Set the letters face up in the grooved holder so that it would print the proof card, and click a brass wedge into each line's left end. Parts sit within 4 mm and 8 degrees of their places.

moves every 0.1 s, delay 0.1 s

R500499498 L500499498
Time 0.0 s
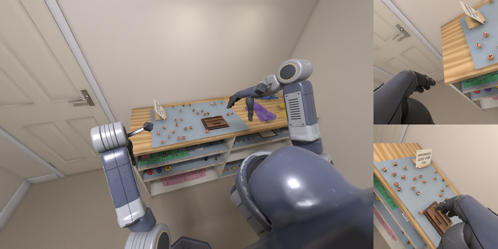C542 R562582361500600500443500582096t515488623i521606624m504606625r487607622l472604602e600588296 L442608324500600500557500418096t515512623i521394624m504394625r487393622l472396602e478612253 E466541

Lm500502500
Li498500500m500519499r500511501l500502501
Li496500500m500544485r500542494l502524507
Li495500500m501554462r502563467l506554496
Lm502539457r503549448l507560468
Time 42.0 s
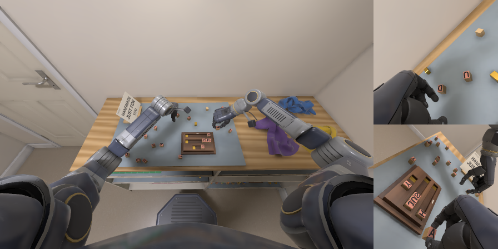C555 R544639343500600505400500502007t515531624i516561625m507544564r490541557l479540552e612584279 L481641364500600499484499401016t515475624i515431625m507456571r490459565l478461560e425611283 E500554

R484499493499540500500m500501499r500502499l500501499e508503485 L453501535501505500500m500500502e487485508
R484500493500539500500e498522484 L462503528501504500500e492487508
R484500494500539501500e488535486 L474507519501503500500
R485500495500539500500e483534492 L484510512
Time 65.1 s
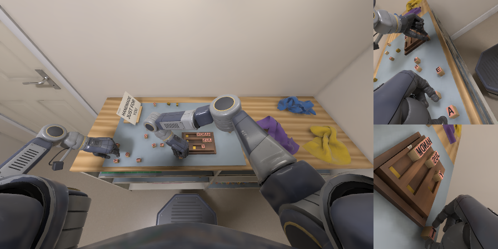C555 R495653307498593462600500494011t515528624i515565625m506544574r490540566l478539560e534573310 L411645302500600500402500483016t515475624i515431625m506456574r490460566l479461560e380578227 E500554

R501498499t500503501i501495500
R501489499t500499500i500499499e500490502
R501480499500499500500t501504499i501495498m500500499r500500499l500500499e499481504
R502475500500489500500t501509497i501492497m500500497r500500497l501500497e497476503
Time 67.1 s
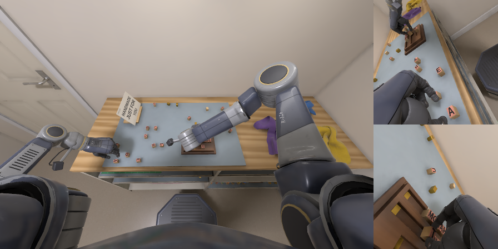C555 R520646328537593501498500600007t515531624i516561625m507545563r490542556l478542551e562550314 L411646302500600500402500483016t515475624i515431625m506456574r490460566l479461560e380578227 E500554

hold
hold
hold
R503501500500501500500 L501509495500501500500
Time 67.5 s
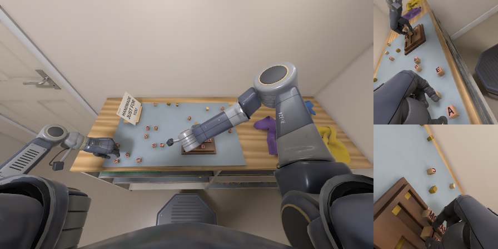C555 R520646329537593501499500600007t515531624i516561625m507545563r490542556l478542551e562550315 L411646302500600500402500483016t515475624i515431625m506456574r490460566l479461560e380578227 E500554

R504503500500502501500 L501519492
R504504500 L501518494
R503505499 L501512497t500496500i500503500
R502506499 L502507499t500495500i500504500
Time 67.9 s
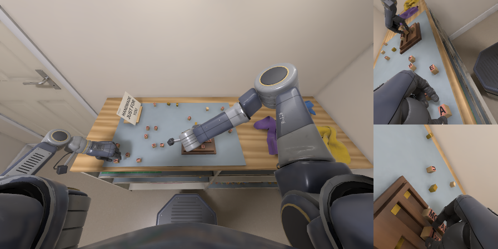C555 R521648329537593500500500600007t515531624i516561625m507545563r490542556l478542551e563551315 L411652301500600500401500483016t515475624i515431625m506456574r490460566l479461560e381581226 E500554

R502505499e505509500 L501503499i500504500
R503503499e508513500 L501501499t500496500i500504500
R503502499t501508498i501492498r500501500e507510499 L501500499t500496500i500504500
Rt500503499i500497499 Lt500496500i500505500
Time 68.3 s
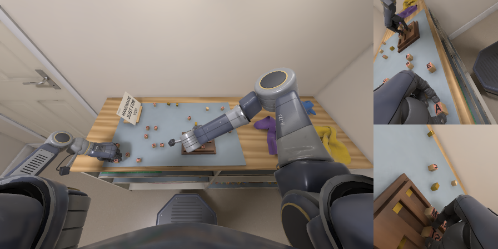C555 R522650329537593500501500600007t515531624i516561625m507545563r490542556l478542551e565555314 L411654300500600500401500483009t515470624i515435625m506456575r490460566l479461560e382582226 E500554

R501501499t500499500i500501500r500499500 L501497499t500498499i500502499
Rt500498500i500502500r500499500 L501489499t501494498i501506498m500500498r500500499l500500499e497492500
R501499499t500498500i500503500 L502479500500499500500t501490497i502510497m500500497r500500497l501500497e496488499
R501494499 L512469503500493500500t501489497m500500497e497488495
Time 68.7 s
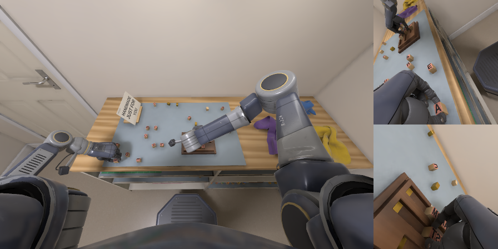C555 R522650329537593500500500600010t515529624i515562625m507545563r490542556l478542551e566556314 L411652300500600500401500483007t515469624i515437625m506456574r490460566l479461560e381581226 E500554

R501489500t500496500i500504500 L524465507500485500500t501489497i501510497m500500497r500500497l501500497e497486493
R502484501t500498500i500505500m500499503r500499502l500499502 L542476514500480500500t501488497m500500497r500500497e497492499
R503482505t500498500m500499507r500499503l500498505 L557489519500477500500m500500497r500500497l500500498e498501513
R507486520500499503500m500498507r500499507l500499504 L562496521500476500500t501489497m500500497r500500497l500500498e497501526
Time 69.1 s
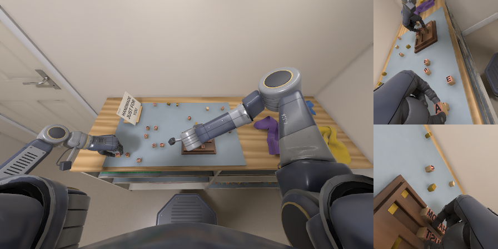C555 R522646329537593500500500600015t515526624i515566625m507545564r491542557l478541551e567553314 L422640304500600500407499464006t515468624i515438625m506456570r490460562l479461556e380576225 E500554

R511491535500499505500m499500506l501499506 L562499521501477500500e499508533
R515495545500498507500m499500505 L562500521501478500500m500500497r500499497l500499498e509533535
R517498551500497509500m500500502r500500502l501499503 L561499521501478499500e520548540
R518499555500497510500m500500502r499500502 L562499521501476499500m500500497l500499498e529550548
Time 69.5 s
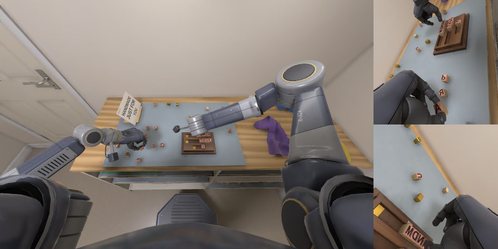C555 R526641343530595500499500600016t515525624i516569625m506543572r491540563l479539558e576548312 L448639314499600499424499435006t515468624i515438625m506456567r491460559l479460554e380582238 E500554

R518499558500497511500l500500501 L564499522501475500500e541550556
R518499557500497511500r500500502 L562499522501476500500m500499497r499499499l500499499e550544558
R517499552500498510500r500500501 L556500520501478500500e556536552
R515500547500498509500 L553500518500479500500e560529545
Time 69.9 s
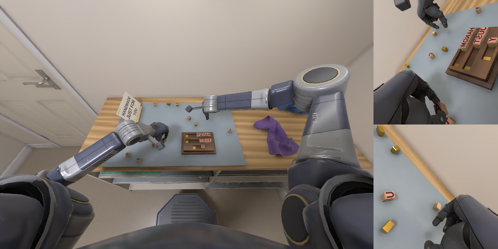C555 R533641369515599500494501600016t515525624i516569625m506543574r490540565l479539559e585549308 L475639324500600500452500412006t515468624i515438625m506455564r490459557l478459552e397603261 E500554

R512502540501498507500 L551501517500480501500r500498499e560516544
R510504534501498506500 L551502517500480501500e558503545
R507508526500498505500 L550504516501481500500e556497540
R506511518500499504500 L546507515501482500500e552494531
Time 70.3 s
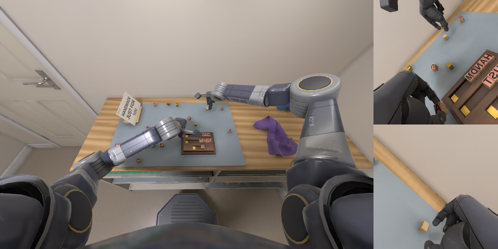C555 R538643388504600500491500600016t515525624i516569625m506543574r490540566l479539560e585555308 L498639333500600499481499402007t515468624i515438625m506455562r490457556l478459551e422611281 E500554

R503508509 L532512510501487500500e538496518
R500503502501500501500 L515516503501494499500e516501503
L502514499500498499500
R498498498500500500500 L498506498
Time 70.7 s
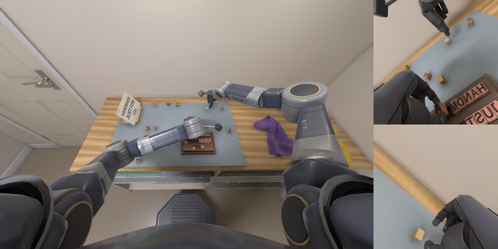C555 R539646393500600500490500600016t515525624i516569625m506543574r490540566l479539560e583560308 L512644337500600500501500400007t515468624i515438625m506455562r490457556l478459551e438609289 E500554

hold
hold
hold
hold
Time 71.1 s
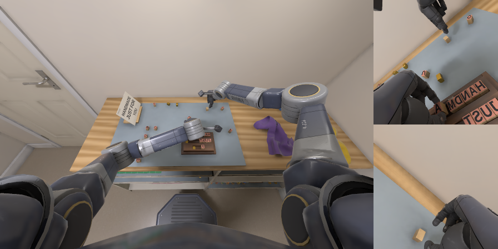C555 R539646393500600500490500599016t515525624i516569625m506543574r490540566l479539560e584561309 L512646338500600500501500400007t515468624i515438625m506455562r490457556l478459551e438610289 E500554

R499499498
R498498498 L498499498
R498498498
hold
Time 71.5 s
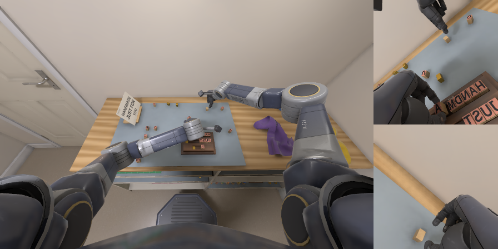C555 R539646393500600500490500600016t515525624i516569625m506543574r490540566l479539560e583561309 L512646337500600500501500400007t515468624i515438625m506455562r490457556l478459551e438610289 E500554

hold
L500500499501500500500
L500500498504501500500
L500501496507502500500
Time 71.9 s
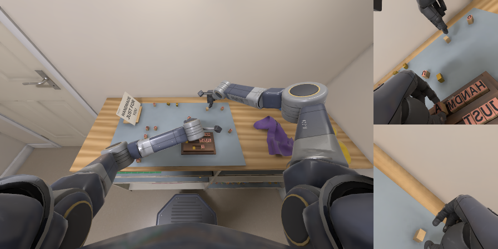C555 R539646393500600500490500599016t515525624i516569625m506543574r490540566l479539560e583560309 L512646337500600501501501400007t515468624i515438625m506455562r490457556l478459551e438610288 E500554

L500502497505501501500
L501502499
L501504499501500500500
R499501499 L501505499
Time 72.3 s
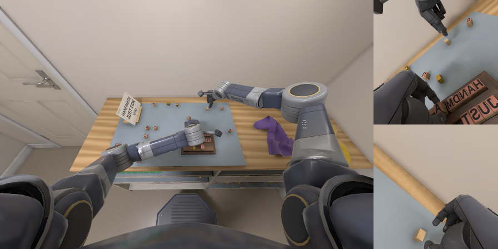C555 R539646393500600500490500600016t515525624i516569625m506543574r490540566l479539560e583560309 L513647337499600507499507400007t515468624i515438625m506455562r490457556l478459551e437611287 E500554

R496510498 L501506499
R493518498 L501505499
R494517498 L501503499
R498512498t500502500i499497500 L501502499t500492498i501508498
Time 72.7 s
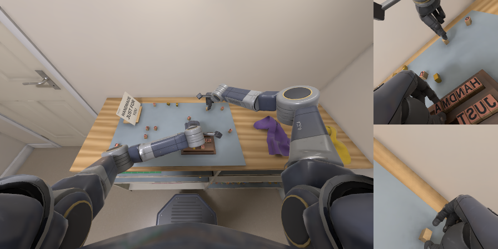C555 R537651393500600500490500599016t515525624i516569625m506543574r490540566l479539560e582564309 L513650337499600507499507400007t515468624i515438625m506455562r490457556l478459551e438612286 E500554

R500507499t500503500i499496500 Lt500497499i500503499
Ri500496500 L500502499t501501500i500499500
R499500499t500503501i500495500 Lt501503500i500498500
Ri500495500 L499500499t501504500i500497500
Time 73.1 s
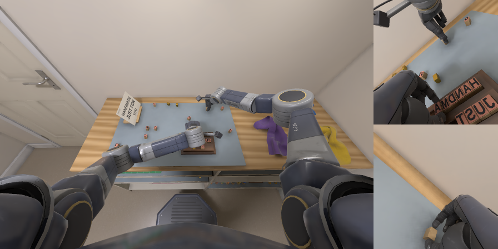C555 R537654393500600500490500599011t515528624i515565625m506543574r490540566l479539560e580566310 L514650337499600507499507400008t514468624i515436625m506455562r490457556l478459551e438612286 E500554

R500500499t500503500i500495500 L500496499
R500498499t500505500i501495500 L499490498t501506501i500497500m500500501
R500490498t500504499i500497499 L497483498m500501505r500501502l500501504
R499480497t500508498i501493498m500500498r500500498l500500499e504486501 L493480497t500503500m500502507r500502506l500501503e495494505
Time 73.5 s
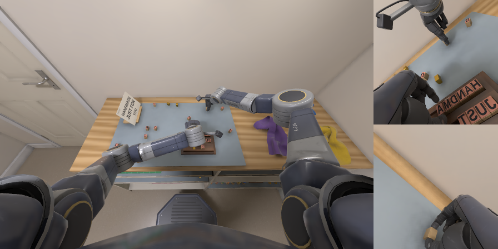C555 R537654393500600500490500599008t515530625i515562626m506543574r490540566l479539560e580566309 L513647337499600507499507400015t516473624i515433625m506455563r490457556l478459551e438612287 E500554

R497469491500501500500t501512496i502489496m500500497r500500497l501500497e508476500 L477484492499499500500m500502508r500501504l501502506e482499496
R494464482m500500497r500500497e512471497 L459490487m500502504r500503504l501501504e469507481
R488473464500502500500t501512497i502488496m500500497r500500497l501501497 L447496483499499500500m500501503r500502504l501501504e459511467
R482486447m500500497r500500497 L440498481499498500500m500500502e456509458
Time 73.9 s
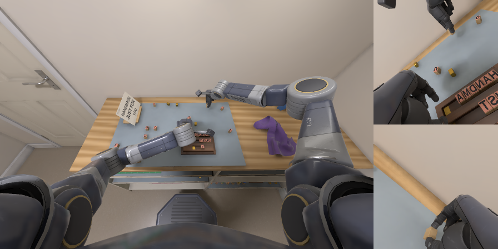C555 R535641387500600500491500600006t515531624i516561625m506544571r490540563l479539557e584556308 L501641333499600506500506400016t516475624i515431625m507458571r490460562l479461558e430612283 E500554

R480494441500502500500m500500497r500500497l500500498 L439499481499498500500e454501458
R481498442m500500497r500500497l500500498 L440500482498498500500m500499502r500499502e448487464
R481501442499502500500 L439500482498498500500e447478462
R481501441499503500500m500500497r500501497l500501498 L438500482498498500500e451476453
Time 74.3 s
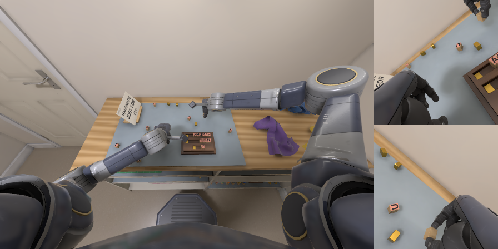C555 R527638363500600501494499600006t515531624i516561625m506544567r490540559l479540554e590547306 L474641325500600505503505400016t516475624i515431625m507457573r490460565l479461559e409612265 E500554

R480501440 L437501481498498500500e458472446
R480501440499502500500m500500497l500501498 L437500480498498501500e463466443
R483506448 L437500480498498501500e471461442
R487512459500501500500t502512496m500501498r500501499l500501499 L439501481498497500500e478456444
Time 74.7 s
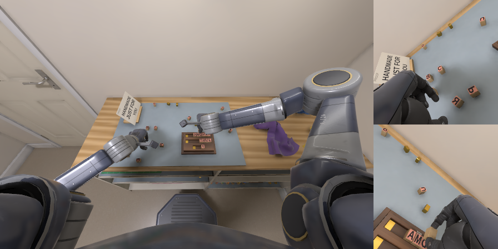C555 R519639337500600500498500600006t515531624i516561625m506544564r490541557l478541552e590549307 L447641317500600503506503400016t516475624i515431625m507457574r490460566l479461559e389599241 E500554

R493517476500501500500 L446502484e480447459
R498518492 L455504487499498500500e481441479
R501512499t501512497r499502499e499512500 L468507491e490460489
L481509494499499500500
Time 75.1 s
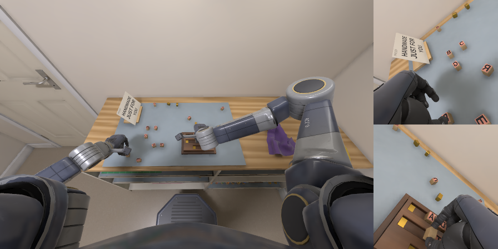C555 R516646328500600500499500600007t516531624i516561625m506545563r490542556l478542551e585557309 L424643310500600501509501400016t516475624i515431625m507457574r490460566l479461559e380577223 E500554

L492507496
hold
hold
hold
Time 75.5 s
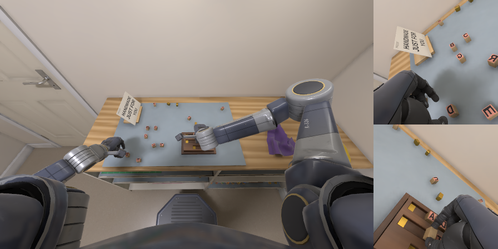C555 R516646328500600500499500600007t515531624i516561625m506545563r490543556l478542551e586558309 L421645309500600500510500400016t516475624i515431625m507457574r490460566l479461559e380572220 E500554

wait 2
R502500500
L502499499
hold
R501500499
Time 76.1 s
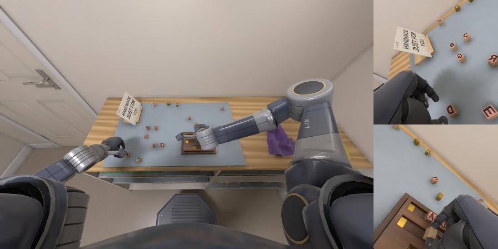C555 R517646329500600500499500600007t515531624i516561625m506545563r490543556l478542551e586558309 L421645309500600500510500400016t516475624i515431625m507457574r490460566l479461559e380573220 E500554

hold
hold
R502501499500501499500
R503503498
R503505498
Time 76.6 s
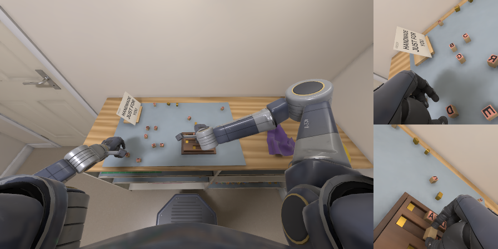C555 R517647329501600500500500600007t515531624i516561625m506545563r490543556l478542551e586558309 L421645309500600500510500400016t516475624i515431625m507457574r490460566l479461559e380573220 E500554

R502505499 L501501500
R502505499 L504510500
R502505499 L507518500e502513507
R503504499 L505517499e500507509
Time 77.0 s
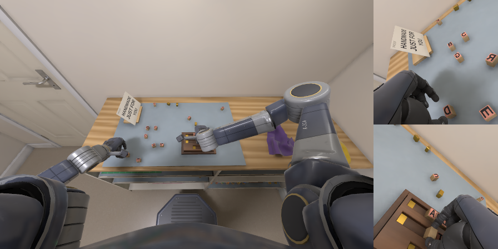C555 R518649329501600500500500600007t515531624i516561625m506545563r490543556l478542551e586560309 L422649309500600500510500400016t516475624i515431625m507457574r490460566l479461559e380575220 E500554

R503502499t502509498i501491498 L502513499500501501500t500497500i500504500e499503507
R502502499t500503499i500497499 L501507499t500496500i500505500e499501505
Rt500499500i500501500 L501502499t499496500i500505500
Rt500498500i500503500 L501501499t499496500i500506500
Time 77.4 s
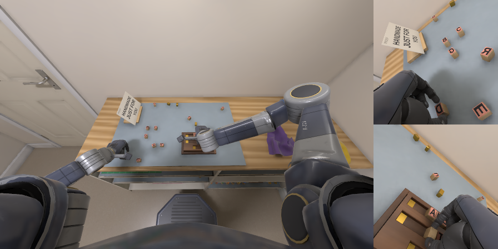C555 R518650329501600500500500600007t516531625i516561625m506545563r490543556l478542551e586560308 L423653309499600500509500400012t516473624i515434626m507457574r490460566l479461559e380577223 E500554

R502501499t500497500i500504500 Lt499496500i500506500
R501497499t500496500i500504500 Lt500496500i500504500
R501490499t500495500i500505500m500500501 L500498500t501497499i501504498
R503483500t499497500i499505500m500499505r500499502l500500503 L500490499t501493498i501508497m500500498r500500498l500499498
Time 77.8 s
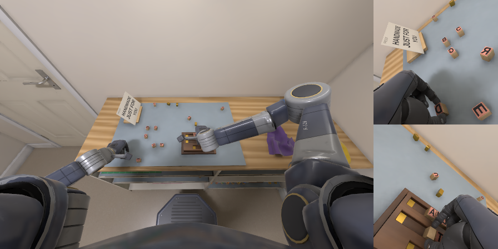C555 R518649329501600500500500600013t516527624i516565625m506545563r490543556l478542551e586560308 L423654309499600500509500400008t515470625i515438626m507457574r490460566l479461559e380577223 E500554

R506480501499498499500i499503500m500498507r500498506l501498505e507480497 L503479499t501489497i502512496m500500497r500500497l501500497e499494501
R513485505492489498500m500499507r500498504l501497504e515469492 L511469502t501489497i502511497m500500497r500500497l501500497e493485509
R518492508485480498500m500500503r500498506l501498504e520461486 L520465505500501500500t501488497m500500497r500500497l501500498e493486521
R519496510484477498500m500500502r500499505l501499504e512462488 L530476509m500500497r500500497l500500498e496503530
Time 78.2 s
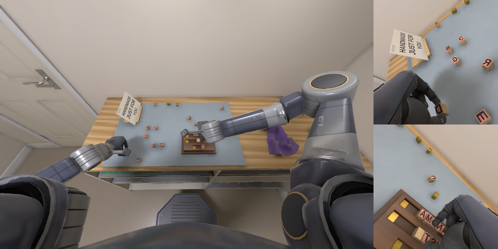C555 R522642330504600492488509599016t515525624i515569625m506543570r490541561l478539556e591551307 L426644311499600500509500400007t515470624i516440625m507457571r490460563l479461556e379573225 E500554

R516498509486477497500m500500502l500500503 L537490511500501500500m500500497r500500497l500500498e501520538
R514498508486477495500r500500502 L539496512e505525543
R514498508487476494500m500500502l500500501 L541498513500501500500i501511496m500500497r500499497l500499498e511528548
R515499508489474494500m500500502e507514499 L544499513e517528552
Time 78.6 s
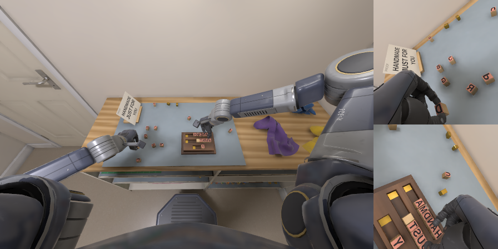C555 R530641334516595473457531585017t515525624i515569625m507543572r490540565l478539559e592537303 L442639316500600500507500400006t515470624i516440626m507457568r491460559l479461554e379579240 E500554

R517500506489471493500m500501502e514534499 L547499513501501500500m500500497l500499498e523527553
R521501506491467492500e511534500 L554499516501502500500m500500497r499499498e532526558
R524501507493462492500e503522501 L561500519e543525562
R525500507496460495500e504513499 L564500520500502500500m500499499r500499499l500499499e551520561
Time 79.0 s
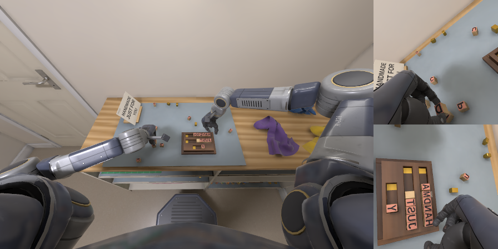C555 R538641337540588473429548552017t515525624i515569625m507544574r490540566l478539560e596547302 L464639323500600500505500400007t515470624i516440625m507456564r490459557l479459552e389591264 E500554

R526500507500460499500e511509493 L564500519e555513555
R527499506507461504500e523507484 L565499518501502500500m500499499r500498499e557507548
R526499504512462508500e532509474 L564500518501502500500e558502540
R525499503514465512500 L555503515501502499500e549499529
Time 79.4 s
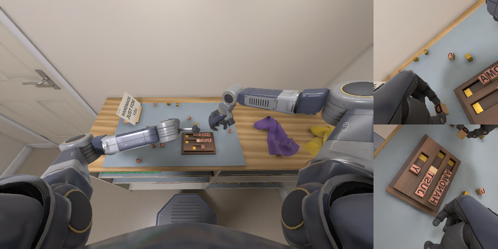C555 R549641341548588499413548510017t515525624i515569625m507544574r490540566l478539560e602551298 L489639331499600500503500400007t515470624i516440625m507455563r490458556l478458551e413597289 E500554

R525500504514467515500e539537455 L544507512501502499500e539499519
R523501506507468516500e524552463 L528511508e525501509
R522502508494468514500e500543490 L511513503
R520503509486469511500 L500513501
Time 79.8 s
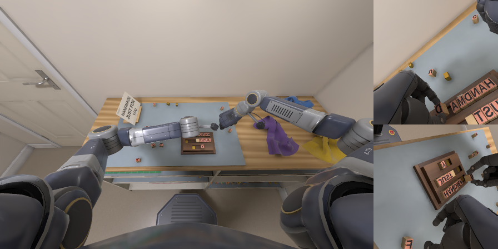C555 R559642346515594532410527465017t515525624i515569625m507544574r490540566l478539560e616566282 L508643338499600500501500400007t515470624i516440625m507455562r490457556l478458551e430597299 E500554

R513504509482473506500 L497509500
R509505507481478501500
R506505505484483499500e457496540
R504503503489488498500
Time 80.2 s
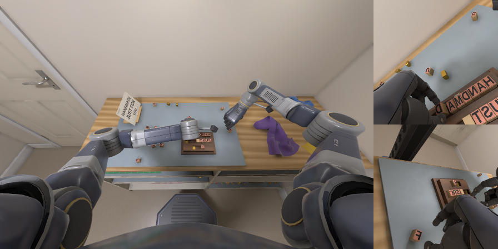C555 R566645348498600508429504430017t515525624i515569625m507544574r490540566l478539560e604572293 L508646338500600500501500400007t515470624i516440625m507455562r490457556l478458551e431598297 E500554

R502500501494494498500
hold
hold
hold
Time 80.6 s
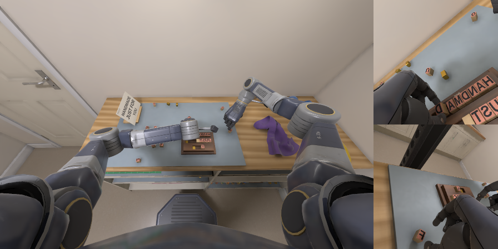C555 R566645349499600500435499424017t515525624i515569625m507544574r490540566l478539560e595572301 L508646337500600500501500400007t515470624i516440625m507455562r490457556l478458551e431598297 E500554

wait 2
R498499499
L498499499
R498499499
hold
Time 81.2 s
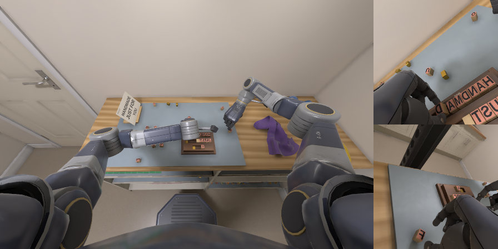C555 R566645349500600500435500424017t515525624i515569625m507544574r490540566l478539560e594572301 L508646338500600500501500400007t515470624i516440625m507455562r490457556l478458551e430598297 E500554

L499500499
R499499498
R500503497 L499500499499500500500
R503512495 L500502500498500501500
